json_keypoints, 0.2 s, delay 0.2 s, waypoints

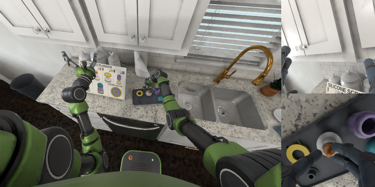R 666 -21 983, 2 1 -100, -23 -97 -2, 18, tips 0 -19 145, 12 15 146, -12 16 146. L 561 366 1416, 86 47 21, 51 -79 -34, 126, tips 0 75 145, 12 -74 147, -12 -74 147. Base. Head 5 57. Camera 104 7 1796, 54 5 -84, 9 -100 0
{"right": {"points": [664.3, -22.3, 1103.4, 670.6, -2.5, 983.7, 661.8, -39.4, 983.2], "thumb": [0.0, -19.3, 145.1], "index": [11.5, 15.1, 146.2], "middle": [-11.5, 16.4, 146.4]}, "left": {"points": [458.4, 310.3, 1390.4, 598.8, 308.5, 1391.3, 524.0, 423.8, 1440.8], "thumb": [0.0, 75.2, 145.4], "index": [11.5, -74.0, 146.6], "middle": [-11.5, -74.0, 146.6]}, "base": [0.0, 0.0, 0.000], "head": [0.085, 0.996]}

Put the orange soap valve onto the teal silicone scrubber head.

{"right": {"points": [664.3, -22.2, 1105.0, 670.8, -1.0, 985.3, 661.4, -40.6, 984.7], "thumb": [0.0, -19.7, 145.1], "index": [11.5, 18.1, 146.1], "middle": [-11.5, 18.3, 146.4]}, "left": {"points": [458.9, 310.5, 1389.9, 599.4, 308.8, 1390.9, 524.5, 424.1, 1440.3], "index": [11.5, -74.1, 146.5], "middle": [-11.5, -74.1, 146.5]}, "base": [0.1, -0.2, 0.000]}
